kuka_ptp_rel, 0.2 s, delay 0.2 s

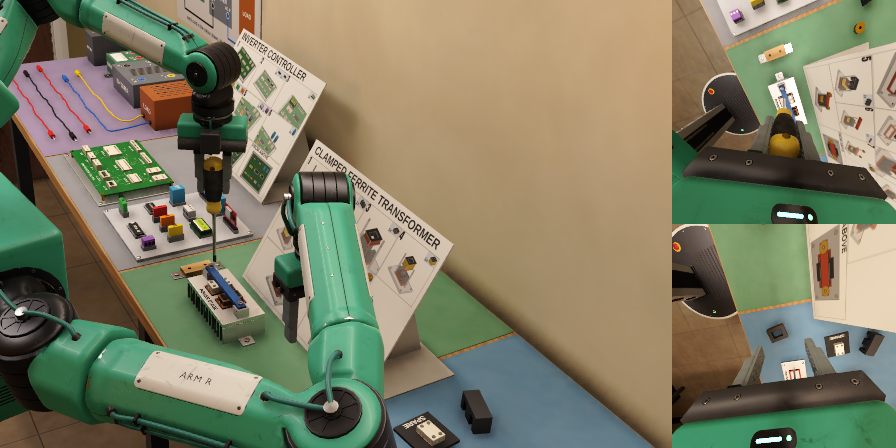R joints 107 68 -86 125 -73 102 -22, 438 -314 181, 0 1 -100, 99 -16 -1, 60. L joints 134 21 -114 104 129 -78 121, 495 41 241, 0 0 -100, 78 -62 0, 31. Torso joints 498. Camera -213 -1099 922, 57 66 -49, 77 -63 6

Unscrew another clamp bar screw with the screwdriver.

L: PTP_REL {A1 -3.05, A2 -0.39, A3 3.85, A4 -0.52, A5 -2.22, A6 -2.18, A7 -19.50}
L: GRIP(0.0)
